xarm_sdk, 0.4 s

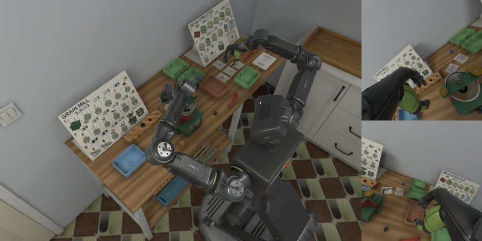R 440 -312 318, 4 25 -97, 98 -18 0, 33, tips 15 23 125, 24 71 125, 6 71 125, -10 41 66, -21 39 60. L 504 59 274, 0 0 -100, -100 0 0, 40, tips 15 -19 125, 24 -74 126, 6 -74 125, -10 -40 66, -21 -39 60. Base. Camera -93 642 1287, 40 -43 -81, -74 -67 -1
right.set_servo_cartesian([440.0, -311.7, 318.3, -179.7, -14.8, 79.7])
right.set_gripper_position(289)
right.move_thumb(14.8, 23.0, 124.6)
right.move_index(23.8, 70.6, 125.3)
right.move_middle(6.3, 70.9, 125.1)
right.move_ring(-9.8, 40.6, 65.9)
right.move_little(-21.0, 38.7, 59.7)
left.set_servo_cartesian([503.6, 58.9, 274.2, -180.0, 0.0, -90.1])
left.set_gripper_position(353)
left.move_thumb(14.8, -19.3, 124.6)
left.move_index(23.6, -74.0, 125.6)
left.move_middle(6.4, -74.3, 125.1)
left.move_ring(-9.7, -40.3, 66.0)
left.move_little(-21.3, -38.8, 59.6)
base.move(0.0, 0.0, 0.0)

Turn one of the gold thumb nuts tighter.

right.set_servo_cartesian([438.9, -323.1, 315.5, -179.7, -15.3, 79.7])
right.move_thumb(15.3, 23.6, 124.5)
right.move_index(23.8, 70.4, 125.6)
right.move_middle(6.3, 71.0, 125.1)
right.move_ring(-9.9, 40.7, 65.2)
right.move_little(-20.7, 38.7, 59.7)
left.set_servo_cartesian([502.5, 48.0, 275.3, -179.9, 0.5, -90.1])
left.set_gripper_position(355)
left.move_thumb(14.9, -19.1, 124.6)
left.move_middle(6.3, -74.5, 125.8)
left.move_ring(-9.8, -40.3, 65.8)
left.move_little(-21.1, -38.8, 59.6)
base.move(-2.4, -40.2, 0.3)
